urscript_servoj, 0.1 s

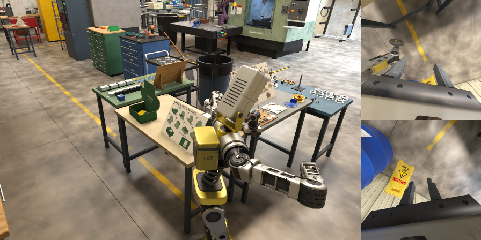R joints 112 55 -123 123 83 -67 67, 400 -222 177, 17 0 -99, 0 100 0, 32. L joints 93 86 -107 125 82 -78 -51, 320 350 143, 0 0 -100, 100 -2 0, 69. Torso joints 463. Base. Camera -283 -1060 1120, 7 87 -48, 100 -8 0
servoj([1.9538, 0.9632, -2.1480, 2.1400, 1.4534, -1.1665, 1.1628]) # right
rq_move(181) # right
servoj([1.6182, 1.4956, -1.8668, 2.1849, 1.4264, -1.3653, -0.8861]) # left
rq_move(96) # left
set_torso([0.463])
set_base([0.000, 0.000, 0.0000])

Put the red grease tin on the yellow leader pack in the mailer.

servoj([1.9543, 0.9659, -2.1485, 2.1422, 1.4514, -1.1657, 1.1630]) # right
servoj([1.6185, 1.4945, -1.8664, 2.1864, 1.4259, -1.3667, -0.8835]) # left
set_base([0.038, 0.001, 0.0482])
